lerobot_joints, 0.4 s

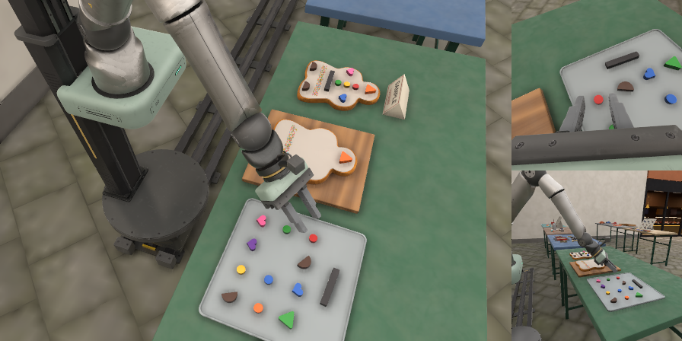R joints 33 37 11 113 -163 17 -21, 614 -266 62, 65 -31 -69, -42 -91 0, 35. Torso joints 446. Camera 624 -662 783, -17 55 -82, 95 31 1
{"j1.pos": 33.4, "j2.pos": 37.1, "j3.pos": 10.8, "j4.pos": 113.0, "j5.pos": -163.0, "j6.pos": 16.8, "j7.pos": -21.0, "grip.pos": 32, "t1.pos": 445.7}

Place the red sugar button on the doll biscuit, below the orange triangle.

{"j1.pos": 35.8, "j2.pos": 39.3, "j3.pos": 13.4, "j4.pos": 112.0, "j5.pos": -161.2, "j6.pos": 17.8, "j7.pos": -24.4, "grip.pos": 32, "t1.pos": 445.8}
